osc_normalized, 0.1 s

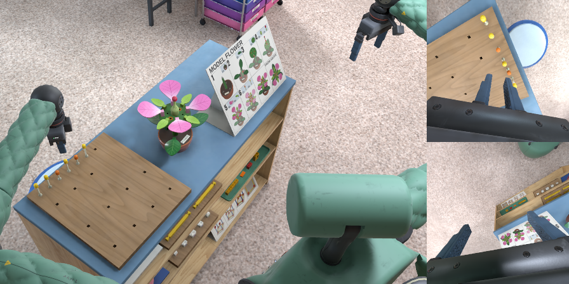R 493 -650 429, 0 0 -100, 0 100 0, 110. L 882 261 182, 1 1 -100, 93 -37 1, 24. Camera -77 450 1293, 48 -42 -77, -60 -80 5

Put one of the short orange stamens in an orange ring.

[0.000, 0.000, 0.000, 0.000, 0.000, 0.000, -1.00, 0.015, 0.081, -0.107, 0.000, 0.000, 0.000, 0.56]
